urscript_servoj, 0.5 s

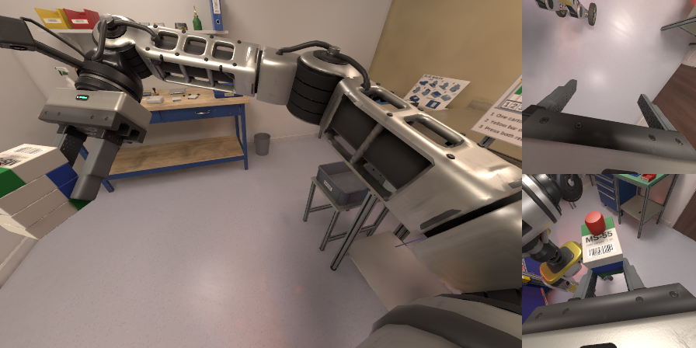R joints 104 6 -88 67 -28 87 -77, 361 108 1231, -62 48 -62, 62 79 0, 43. L joints 16 121 2 96 123 -104 7, 305 460 1267, 0 0 -100, 0 100 0, 110. Torso joints 487. Base. Head -25 38. Camera 119 -37 1373, 71 -33 -62, -42 -91 0
servoj([1.8165, 0.1084, -1.5372, 1.1755, -0.4808, 1.5233, -1.3447]) # right
rq_move(155) # right
servoj([0.2743, 2.1109, 0.0412, 1.6821, 2.1458, -1.8174, 0.1224]) # left
rq_move(0) # left
set_torso([0.487])
set_base([0.000, 0.000, 0.0000])
set_head([-0.4356, 0.6619])

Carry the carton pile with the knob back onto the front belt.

servoj([1.8177, 0.1108, -1.5364, 1.1818, -0.4802, 1.5200, -1.3424]) # right
rq_move(178) # right
servoj([0.2824, 2.1095, 0.0376, 1.6854, 2.1451, -1.8192, 0.1235]) # left
set_base([0.034, 0.000, -0.0001])
set_head([-0.4373, 0.6612])
